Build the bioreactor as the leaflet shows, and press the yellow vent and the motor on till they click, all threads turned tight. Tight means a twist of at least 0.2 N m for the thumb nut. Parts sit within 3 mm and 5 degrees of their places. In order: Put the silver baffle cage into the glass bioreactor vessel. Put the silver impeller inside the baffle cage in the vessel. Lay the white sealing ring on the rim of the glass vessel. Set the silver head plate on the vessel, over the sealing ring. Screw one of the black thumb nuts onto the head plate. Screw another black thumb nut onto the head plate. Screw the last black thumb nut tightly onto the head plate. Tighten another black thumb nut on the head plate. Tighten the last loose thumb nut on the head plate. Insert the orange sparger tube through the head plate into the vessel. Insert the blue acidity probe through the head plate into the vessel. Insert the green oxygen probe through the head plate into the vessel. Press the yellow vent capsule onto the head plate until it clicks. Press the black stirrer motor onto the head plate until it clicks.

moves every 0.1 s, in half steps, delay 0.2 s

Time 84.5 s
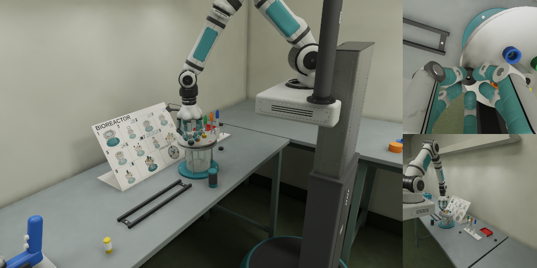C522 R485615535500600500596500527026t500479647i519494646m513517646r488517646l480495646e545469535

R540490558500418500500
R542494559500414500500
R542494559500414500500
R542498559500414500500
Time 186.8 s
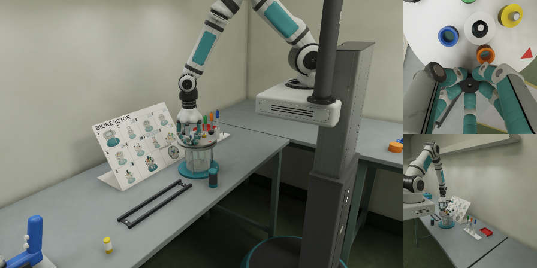C522 R485620534500600500533500406024t500481647i518494648m513515648r488517647l480494647e541473535

R502498500500602500500t500512493i481507489m486483488r512482488l521506489
R502498500500602500500t500515491i477508485m484480485r514479485l523508486
R502498500500602500500i478509486r513480486
R502498500500604500500
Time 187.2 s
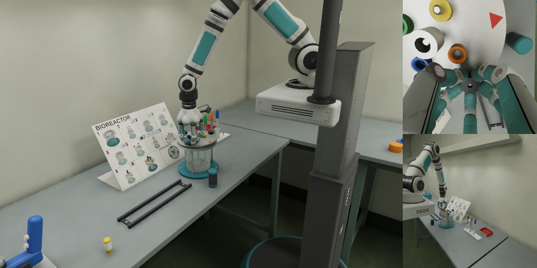C522 R485620534500600500450500413021t500482646i517493646m512514646r490516646l483494646e541473535

R502496500500604500500t500514492
R502496500500602500500i479510486
R502498502500602500500
R502498502500602500500
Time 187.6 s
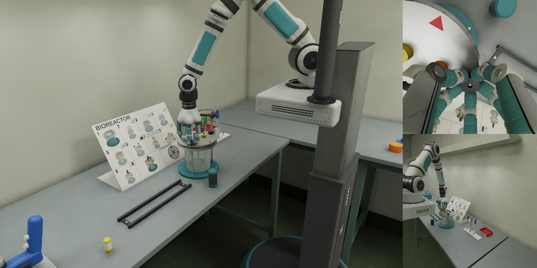C522 R485621534500600500407500463021t500482646i517493646m512514646r490516646l483494646e541473535

R502496502500602500500
R502498502500604500500
R502498502502606500500i479511486m485481486r511480487l521509487
R502496502502606500500
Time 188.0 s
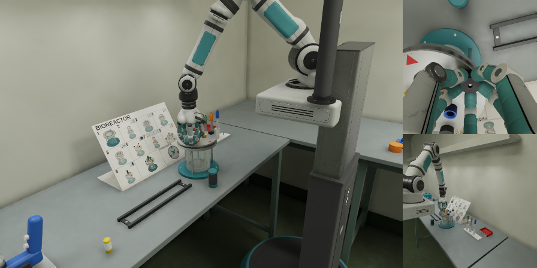C522 R485621534500600500407500538021t500482646i517493646m512514646r490516646l483494646e541473535

R502498502500608502500
R504498502500604502500
R504498502500594500500
R504498502500582500500
